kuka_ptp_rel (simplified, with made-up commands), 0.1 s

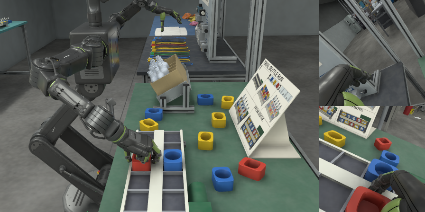R joints 81 108 -98 71 141 -61 -51, 271 -637 90, 0 33 -94, 100 4 1, 62, tips 14 8 125, 24 85 126, 6 85 126, -10 43 56, -22 42 51. L joints 107 95 -66 133 71 -88 52, 372 412 338, 30 11 -95, -89 -32 -32, 96, tips 15 12 123, 21 -106 124, 4 -106 125, -13 -107 122, -28 -104 102. Torso joints 355. Base. Camera 365 -1531 654, -3 92 -39, 100 3 -2

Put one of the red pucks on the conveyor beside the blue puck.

R: GRIP(69.0)
R: SET_thumb({thumb_x 0.3, thumb_y 0.9, thumb_z 0.0})
R: SET_middle({middle_x 0.0, middle_y -1.0, middle_z -0.5})
R: SET_ring({ring_x 0.0, ring_y -0.3, ring_z 2.0})
R: SET_little({little_x -0.4, little_y -0.3, little_z 1.3})
